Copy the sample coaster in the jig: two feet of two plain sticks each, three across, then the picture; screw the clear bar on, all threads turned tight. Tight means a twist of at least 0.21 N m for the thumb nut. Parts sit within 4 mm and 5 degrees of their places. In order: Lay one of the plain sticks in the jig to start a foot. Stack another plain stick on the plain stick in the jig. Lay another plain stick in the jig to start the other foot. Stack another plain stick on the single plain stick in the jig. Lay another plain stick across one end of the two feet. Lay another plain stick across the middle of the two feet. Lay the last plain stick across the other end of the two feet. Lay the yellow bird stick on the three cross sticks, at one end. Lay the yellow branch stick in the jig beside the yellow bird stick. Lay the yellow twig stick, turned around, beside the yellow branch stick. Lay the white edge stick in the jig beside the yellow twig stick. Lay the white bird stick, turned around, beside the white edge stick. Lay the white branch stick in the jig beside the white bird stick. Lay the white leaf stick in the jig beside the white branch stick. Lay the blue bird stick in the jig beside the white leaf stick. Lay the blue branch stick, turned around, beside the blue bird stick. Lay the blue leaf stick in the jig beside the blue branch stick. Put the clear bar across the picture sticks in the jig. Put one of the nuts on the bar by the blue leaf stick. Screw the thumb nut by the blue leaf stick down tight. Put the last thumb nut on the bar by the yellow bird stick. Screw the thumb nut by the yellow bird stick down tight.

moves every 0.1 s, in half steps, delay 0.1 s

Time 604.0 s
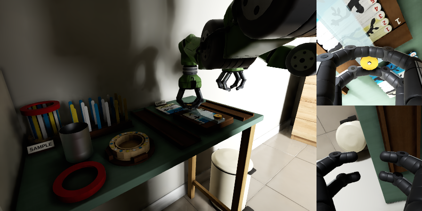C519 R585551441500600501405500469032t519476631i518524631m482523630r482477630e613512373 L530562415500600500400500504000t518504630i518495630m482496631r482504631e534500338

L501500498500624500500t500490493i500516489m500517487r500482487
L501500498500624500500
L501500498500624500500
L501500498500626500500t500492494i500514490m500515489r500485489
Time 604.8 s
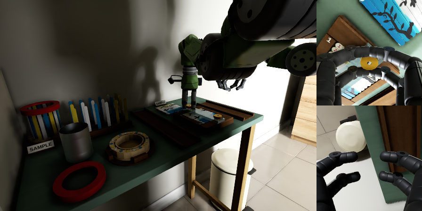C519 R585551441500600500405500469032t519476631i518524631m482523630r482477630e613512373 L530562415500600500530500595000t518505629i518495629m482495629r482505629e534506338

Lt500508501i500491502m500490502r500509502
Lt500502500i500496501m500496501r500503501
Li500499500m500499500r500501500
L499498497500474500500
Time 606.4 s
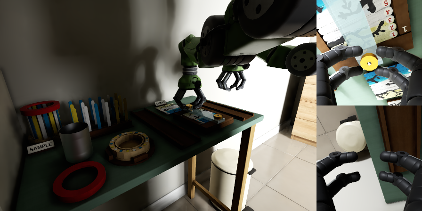C519 R585551441500600500405500469032t519476631i518524631m482523630r482477630e613512373 L530562415500600500404500472019t518517631i518483631m482483630r482517631e534497338

L499498497500376500500
L499498497500376500500
L499498497500376500500e499490504
L499500497500376500500
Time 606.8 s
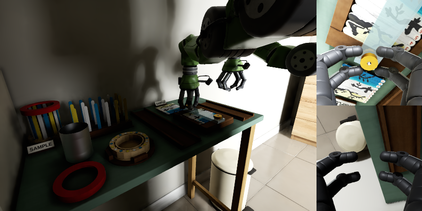C519 R585551441500600500405500469032t519476631i518524631m482523630r482477630e613512373 L530562415500600500461500408019t518517631i518483631m482483630r482517631e534493338

L499500497500376500500
L501498498500376500500
L501498498500376500500
L500498500500374500500e499496502
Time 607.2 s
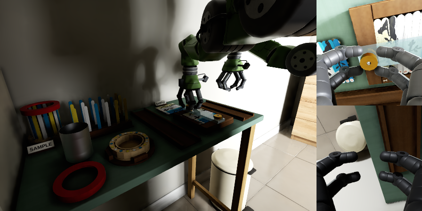C519 R585551441500600500405500469032t519476631i518524631m482523630r482477630e613512373 L530562415500600500547500412019t518517631i518483631m482483630r482517631e534491338

L498498499500374500500
L499500497500376500500e500502500
L499498497500376500500e500502500
L499500497500376500500t500495500i500505500m500505500r500495500
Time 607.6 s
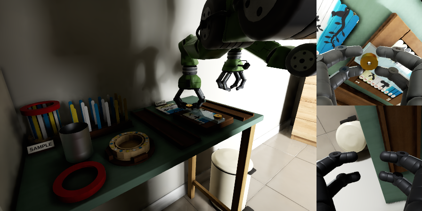C519 R585551441500600500405500469032t519476631i518524631m482523630r482477630e613512373 L530562415500600500598500481019t518517631i518483631m482483630r482517631e534489339

L499498497499376502500
L501498498499402502500t500495500i500505500m500505500r500495500
L501498498502450501500t500497500i500505500m500505500r500495500
L501498498502486501500t500497500i500505500m500505500r500495500
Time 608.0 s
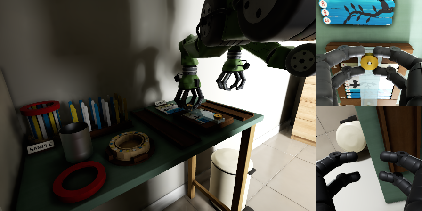C519 R585551441500600500405500469032t519476631i518524631m482523630r482477630e613512373 L530562415500600500580500559010t518512631i518487631m482487630r482513631e534488339

L499500497500498500500t500497500i500505500m500505500r500495500
Lt500496500i500505500m500505500r500495500
Lt500496500i500505500m500505500r500495500
L501498498500528500500t500501499i500501499m500501499r500499499e501514498
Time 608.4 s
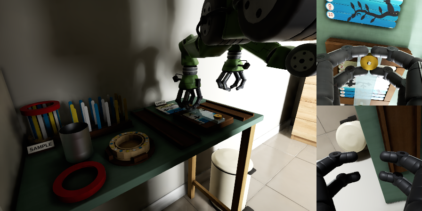C519 R585551441500600500405500469032t519476631i518524631m482523630r482477630e613512373 L530562415500600500576500565003t518509631i518491631m482491631r482509631e534487339

L501500498500574500500t500495495i500509493m500510493r500490493
L499500497500610500500t500488491i500520486m500520486r500480486
L499498497501622498500t500483488i500525480m500524481r500475480
L501496498501624498500t500485490i500523483m500523483r500477482
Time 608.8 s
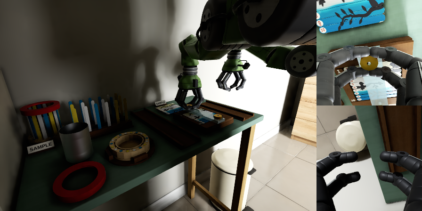C519 R585551442500600501405500469032t519476631i518524631m482523630r482477630e613513373 L530563415500600500593500536000t518507629i518494629m482495629r482505629e534490339

L501496498500624500500m500523482
L501496498500626500500t500486490i500523482r500476481
L501498498500626500500m500523481
L501498498501624498500t500486489r500475480
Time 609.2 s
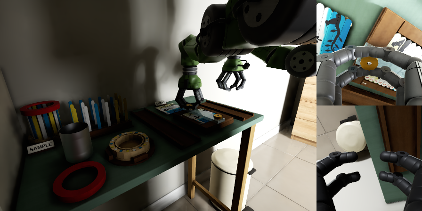C519 R585551441500600500405500469032t519476631i518524631m482523630r482477630e613513373 L530562415500600500581500441000t518504629i518496630m482496630r482505630e534493338

L501498498501624498500t500485489i500524481m500524481
L499498497500624500500
L499498497502626501500t500486490i500522483m500522483r500477483
L499498497500626500500t500489492i500517487m500518487r500482487
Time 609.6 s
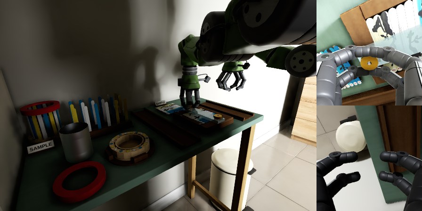C519 R585551441500600500405500469032t519476631i518524631m482523630r482477630e613513373 L530562415500600500505500400000t518504630i518496630m482496631r482505631e534496338

L499500497500624500500t500491493i500515489m500515489r500484489
L501500498500624500500t500492494i500514490m500514490r500485490
L501500498500624500500m500515489r500485489
L499498497500624500500t500491493i500515489
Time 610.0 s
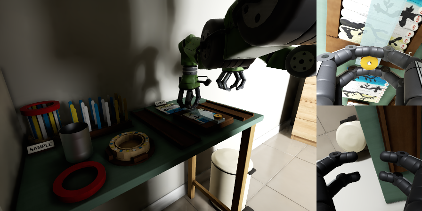C519 R585551441500600500405500469032t519476631i518524631m482523630r482477630e613513373 L530562415500600500434500425000t518504630i518496631m482496631r482504631e534500338

L499498497500624500500
L501500498500626500500
L501498498500626500500
L499498497500624500500r500484489
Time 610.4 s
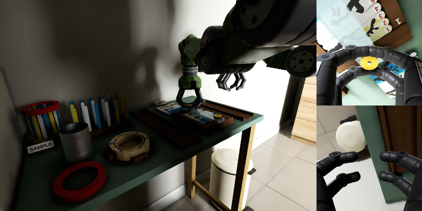C519 R585551442500600500405500469032t519476631i518524631m482523630r482477630e613513373 L530562415500600500401500515000t518504630i518496631m482496631r482505631e534503338

L499498497500624500500t500485487i500525479m500524479r500473478
L499498497500626500500t500492494i500515490m500513490r500484490
L501498498500626500500m500512490
L501498498500626500500t500495495i500512492m500510492r500487491
